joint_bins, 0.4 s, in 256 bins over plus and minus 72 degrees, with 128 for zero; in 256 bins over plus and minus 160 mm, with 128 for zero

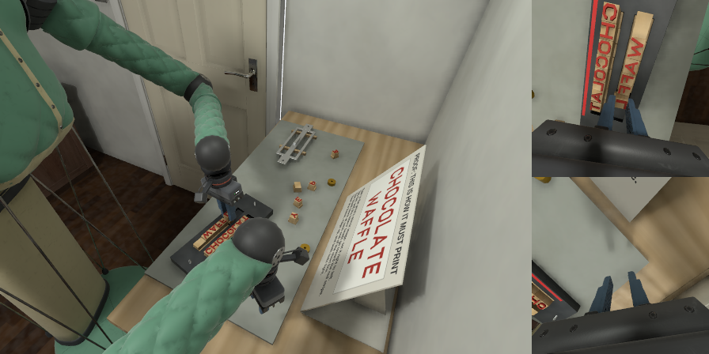R joints 47 51 -65 111 -118 89 22, 674 -251 83, 0 0 -100, 55 -84 0, 28. L joints 39 32 -69 119 43 -94 129, 568 9 56, 11 -8 -99, -80 58 -14, 19. Torso joints 869. Base. Camera 697 -542 709, -3 74 -67, 100 5 1

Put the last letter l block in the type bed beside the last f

128 128 128 128 128 128 128 65 129 125 128 124 134 121 128 30 128 128 128 128
